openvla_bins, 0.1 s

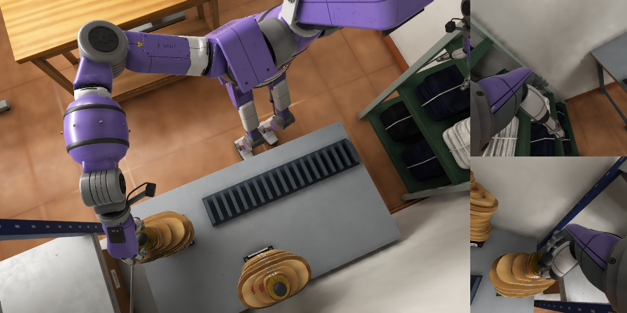R -235 205 734, 1 23 97, 1 97 -23, 41, tips 16 19 124, 24 74 125, 6 74 126, -10 40 65. L 700 -271 953, 0 24 97, -55 -81 20, 96, tips 15 12 123, 21 -106 124, 4 -106 125, -13 -107 122. Base. Camera 1187, 0 -23 -97

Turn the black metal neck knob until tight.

128 128 128 128 119 92 96 128 130 128 128 126 128 128 126 128 128 128 128 128 128 128 128 128 128 255 128 128 128 128 128 128 128 128 128 128 128 128 128 128 128
